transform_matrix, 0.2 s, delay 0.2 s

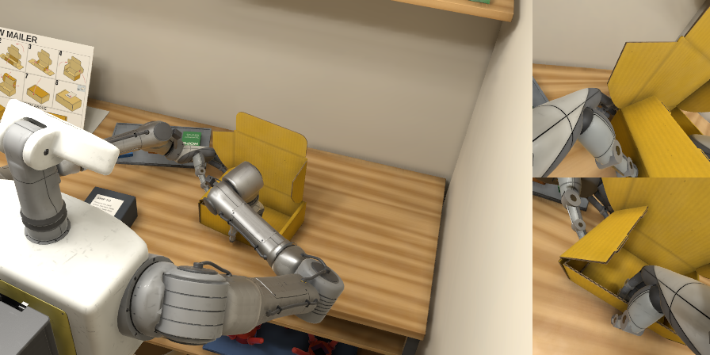R 616 -36 822, -35 9 -93, 93 -4 -36, 17, tips 16 33 134, 25 67 134, 6 66 135, -11 70 131. L 739 76 859, -28 -80 -53, -96 21 19, 101, tips 10 5 134, 25 -113 135, 7 -113 135, -11 -113 131. Base. Camera -461 -587 2111, 68 30 -67, 45 -89 6
right matrix: 0.070 0.934 -0.352 0.616 0.995 -0.040 0.093 -0.036 0.073 -0.356 -0.932 0.822; gripper: 0.017; thumb: 0.016 0.033 0.134; index: 0.025 0.067 0.134; middle: 0.006 0.066 0.135; ring: -0.011 0.070 0.131
left matrix: 0.038 -0.960 -0.276 0.739 -0.565 0.207 -0.799 0.076 0.824 0.186 -0.535 0.859; gripper: 0.101; thumb: 0.010 0.005 0.134; index: 0.025 -0.113 0.135; middle: 0.007 -0.113 0.135; ring: -0.011 -0.113 0.131
base: 0.000 0.000 0.000

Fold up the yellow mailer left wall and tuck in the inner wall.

right matrix: 0.123 0.925 -0.359 0.617 0.976 -0.047 0.213 -0.039 0.180 -0.376 -0.909 0.807; gripper: 0.049; index: 0.029 0.099 0.137; middle: 0.009 0.099 0.141; ring: -0.012 0.080 0.134
left matrix: 0.132 -0.947 -0.295 0.739 -0.566 0.172 -0.806 0.075 0.814 0.273 -0.514 0.869; gripper: 0.102; index: 0.024 -0.113 0.135; middle: 0.006 -0.113 0.135
